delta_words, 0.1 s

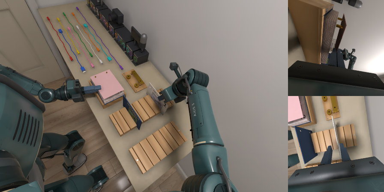R 159 525 327, -22 94 27, 82 3 57, 26. L -134 580 380, 97 -1 26, -3 -100 4, 0. Base. Camera 665, 12 85 52, 99 -14 0

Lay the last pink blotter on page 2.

R right 6 down 1 near 1 tipright 1 L right 0 close 1
